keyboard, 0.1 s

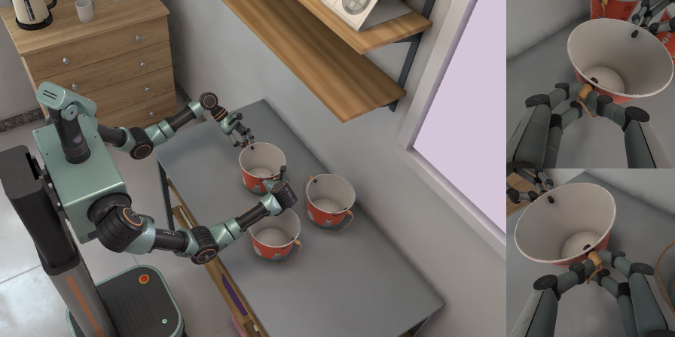R 135 1443 1120, -8 65 75, 99 16 -3, 0, tips 0 -3 142, 12 18 149, -12 -4 141. L 33 1443 1303, 67 63 -40, -45 -9 -89, 0, tips 0 3 141, 12 -18 148, -12 2 140. Base. Camera 1576, 3 77 63, 100 -4 0

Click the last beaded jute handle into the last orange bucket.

R> w1 L> d1 s1
